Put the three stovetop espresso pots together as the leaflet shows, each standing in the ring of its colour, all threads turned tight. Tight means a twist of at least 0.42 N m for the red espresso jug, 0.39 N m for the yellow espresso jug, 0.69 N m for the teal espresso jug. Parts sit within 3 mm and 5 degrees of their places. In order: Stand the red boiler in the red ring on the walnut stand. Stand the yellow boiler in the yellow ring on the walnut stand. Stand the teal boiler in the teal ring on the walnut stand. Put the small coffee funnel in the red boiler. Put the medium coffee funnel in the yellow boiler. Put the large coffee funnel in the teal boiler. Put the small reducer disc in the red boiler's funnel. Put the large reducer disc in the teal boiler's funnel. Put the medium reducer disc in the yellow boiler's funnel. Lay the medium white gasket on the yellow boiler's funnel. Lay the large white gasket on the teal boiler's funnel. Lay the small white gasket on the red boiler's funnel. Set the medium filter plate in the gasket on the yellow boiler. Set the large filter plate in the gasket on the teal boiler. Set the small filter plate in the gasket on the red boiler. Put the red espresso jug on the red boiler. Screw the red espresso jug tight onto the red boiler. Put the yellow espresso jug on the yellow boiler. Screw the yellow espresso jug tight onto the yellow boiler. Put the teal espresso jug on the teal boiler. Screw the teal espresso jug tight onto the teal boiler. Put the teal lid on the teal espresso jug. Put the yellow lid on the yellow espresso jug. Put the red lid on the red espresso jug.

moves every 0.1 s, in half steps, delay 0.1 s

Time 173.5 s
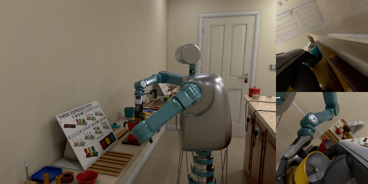C509 R503599629499600500487500401074t526504624i521594625m504591625e554541702 L505625627423533554442499418076t516496624i524403627m506407625e508590514

R503504501502382499500t480526497i504484501m504488499
R501504502502384499500t486524498m503488499e435508411
R498502501504386501500t496522499i500485501e442488404
R498502501504386501500t502522499i498486501
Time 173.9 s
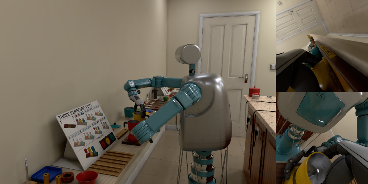C509 R504599628500600498564499423075t509504624i525594625m507594625e541547688 L505625627423533554442500418076t516497624i523403627m505408625e508590514

R498500501504398501500t505525499i498486501m500485499e463488416
R498500501503416501500t506529499i498484501m500484499
R499500503503444503500t502515501i499492501m500492500e488480462
R499500503503474503500t498500500i501500500m500501500
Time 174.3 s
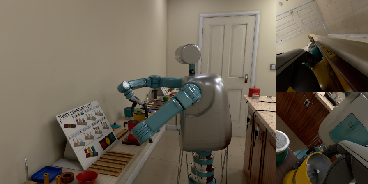C509 R504599628501600499599499487075t510503624i525593625m507593625e533545671 L505625627424533555441500419076t516497624i523404627m505408625e507590514

R499490503501502502500t498499500i500501500
R499474503500524500500t498499500i500502500m500502500
R499464503500554500500t499499500i500502500m500502500
R500468500501586502500t500499500i500502500m500502500e525482561
